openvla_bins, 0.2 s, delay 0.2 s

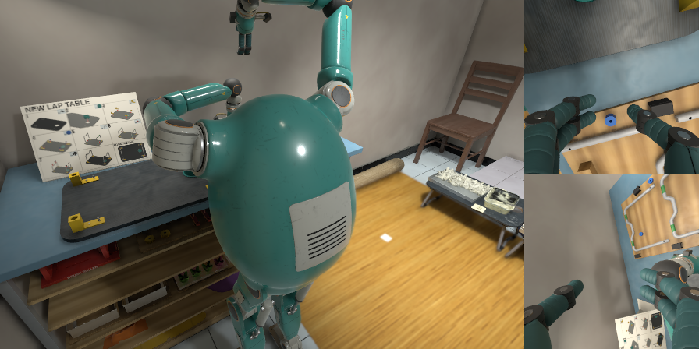R -75 -468 969, -19 12 97, 17 98 -8, 69, tips 0 -44 145, 12 43 147, -12 43 147. L -110 -130 1180, 1 85 53, -24 -51 82, 38, tips 0 28 146, 12 -27 147, -12 -27 146. Base. Camera 1466, -1 -84 -54

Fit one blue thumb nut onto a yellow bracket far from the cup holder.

128 128 128 128 128 128 141 128 128 128 128 128 128 128 128 128 140 132 135 128 129 129 76 128 128 128 128 128 128 128 128 128 128 128 128
